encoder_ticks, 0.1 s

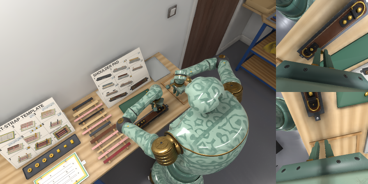R joints 73 50 -85 126 -144 107 132, 362 -191 101, 0 1 -100, 100 -1 0, 18. L joints 67 13 -82 102 102 -119 -109, 384 -1 73, 0 0 -100, 81 58 0, 11. Torso joints 351. Base. Camera -77 474 1277, 44 -32 -84, -62 -78 -3
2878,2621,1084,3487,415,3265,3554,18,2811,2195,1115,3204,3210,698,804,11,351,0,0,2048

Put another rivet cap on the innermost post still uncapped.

2879,2621,1084,3487,414,3266,3554,18,2791,2183,1096,3224,3195,699,782,6,351,0,0,2048
